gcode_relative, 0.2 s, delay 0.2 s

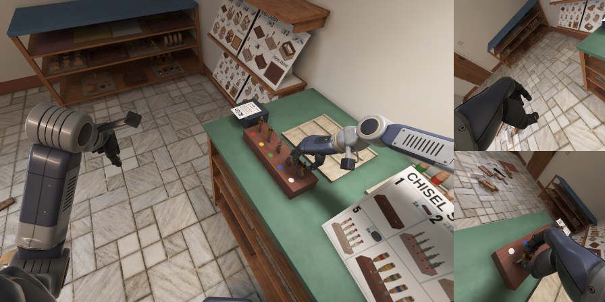R 539 -228 123, 1 1 -100, 50 86 1, 16, tips 14 32 124, 24 62 125, 7 64 125, -10 43 56, -22 42 51. L 460 309 243, 0 0 -100, -91 -42 0, 17, tips 15 -25 125, 15 -69 126, 6 -43 74, -10 -41 66, -21 -39 59. Base. Camera 111 3 688, 65 3 -76, 4 -100 0

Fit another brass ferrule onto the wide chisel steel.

T1 G91 G1 X0.1 Y-0.2 Z15.6 A0.0 B0.0 C0.0 S28.3
T1 M100 (thumb) 0.0 -1.5 0.0
T1 M100 (index) 0.0 1.4 0.0
T1 M100 (ring) 0.1 -1.0 4.1
T1 M100 (little) 0.3 -0.8 3.0
